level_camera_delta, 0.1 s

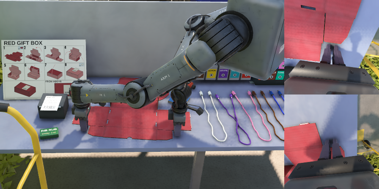R 178 979 1168, 0 100 0, -2 0 -100, 12. L -240 980 1192, 0 100 0, -9 0 -100, 12. Base. Camera 997, 1 56 83, 100 -2 0

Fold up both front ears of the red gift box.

R495505500500500500500 L504506501500501500500 B500500500
